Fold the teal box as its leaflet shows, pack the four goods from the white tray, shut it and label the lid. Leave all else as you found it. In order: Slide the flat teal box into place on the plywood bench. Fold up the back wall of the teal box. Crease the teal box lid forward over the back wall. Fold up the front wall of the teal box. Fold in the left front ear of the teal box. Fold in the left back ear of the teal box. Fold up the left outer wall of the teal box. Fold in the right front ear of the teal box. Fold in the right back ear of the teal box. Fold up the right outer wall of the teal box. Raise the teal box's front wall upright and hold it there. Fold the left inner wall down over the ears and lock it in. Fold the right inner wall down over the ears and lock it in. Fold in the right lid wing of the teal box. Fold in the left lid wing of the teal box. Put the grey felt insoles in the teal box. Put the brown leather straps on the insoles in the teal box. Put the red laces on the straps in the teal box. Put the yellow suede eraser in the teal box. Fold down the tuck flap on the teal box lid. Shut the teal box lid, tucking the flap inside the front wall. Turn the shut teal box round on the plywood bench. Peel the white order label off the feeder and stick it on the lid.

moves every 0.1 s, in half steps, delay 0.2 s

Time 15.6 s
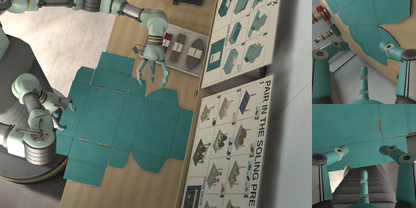C570 R422886373545588483428524435074t500455647i539523647m461522647e424805327 L510877405493556418500583556074t500545646i539478646m461478646e447845480

R493500508
hold
hold
hold
R499518502e501504509 L499512497
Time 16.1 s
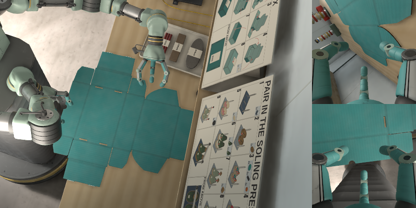C570 R421887376547586482430524433074t500455647i539523647m461522647e425803335 L510877405493556418500583556074t500545646i539478646m461478646e447845480

R504540501500502500500e503512519 L500524494e502504486
R513562501e503520525 L501540487502502501500e507508466
R522570498500504500500e503524520 L502546486e506504470
R539554494e500514500 L502546486e510508459
R550528488 L501540487500502500500e507508462
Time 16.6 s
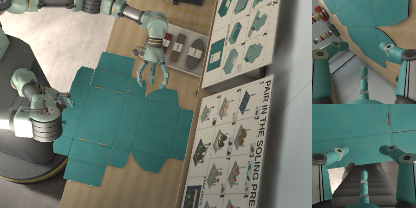C570 R422894376547586481429524434074t500455647i539523647m461522647e426805338 L510882404493557418500582557074t500545646i539478646m461478646e448846477

R544488488 L499526491
R530456490 L498514495
R515432495
R507418499
R508406497
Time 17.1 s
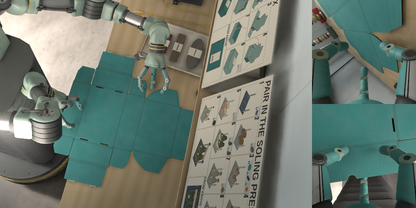C570 R430894375547586481429524434074t500455647i539523647m461523647e425802335 L511888402492557418501582557074t500545646i539478646m461478646e448847473

R510400496m501499499
R510406496
R508420497 L495496496
R505446498 L492494482
L487496462
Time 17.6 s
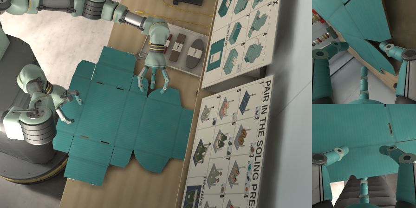C570 R432877374547586481429524434074t500455647i539523647m461522646e423788330 L511888402492557418501582557074t500545646i539478646m461478646e448847473

L482496443
L479496429
L479496429
L482496439
L487496458
